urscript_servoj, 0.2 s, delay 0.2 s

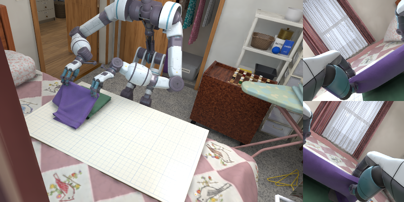R joints 39 52 -37 122 -8 -56 65, 701 -248 152, 51 -1 -86, 86 -2 51, 5, tips 22 48 151, 30 73 154, 6 74 153. L joints 55 24 -58 115 -20 -76 64, 706 -29 150, 50 0 -87, -87 1 -50, 3, tips 22 -50 151, 30 -73 154, 6 -73 154. Torso joints 466. Base. Camera 1707 669 978, -79 -25 -57, -39 91 14
servoj([0.6859, 0.9049, -0.6497, 2.1377, -0.1327, -0.9712, 1.1397]) # right
rq_move(245) # right
set_thumb([0.022, 0.048, 0.151]) # right
set_index([0.030, 0.073, 0.154]) # right
set_middle([0.006, 0.074, 0.153]) # right
servoj([0.9530, 0.4214, -1.0172, 2.0115, -0.3514, -1.3342, 1.1097]) # left
rq_move(249) # left
set_thumb([0.022, -0.050, 0.151]) # left
set_index([0.030, -0.073, 0.154]) # left
set_middle([0.006, -0.073, 0.154]) # left
set_torso([0.466])
set_base([0.000, 0.000, 0.0000])

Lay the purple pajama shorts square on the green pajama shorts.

servoj([0.4826, 0.8934, -0.5982, 2.1733, -0.4498, -0.8816, 1.2980]) # right
rq_move(255) # right
set_thumb([0.024, 0.069, 0.142]) # right
set_index([0.029, 0.057, 0.148]) # right
set_middle([0.006, 0.068, 0.151]) # right
servoj([0.8464, 0.4606, -1.0853, 2.0485, -0.6010, -1.2777, 1.2329]) # left
rq_move(255) # left
set_thumb([0.024, -0.071, 0.142]) # left
set_index([0.029, -0.057, 0.148]) # left
set_middle([0.006, -0.066, 0.151]) # left
set_base([0.000, 0.000, -0.0001])
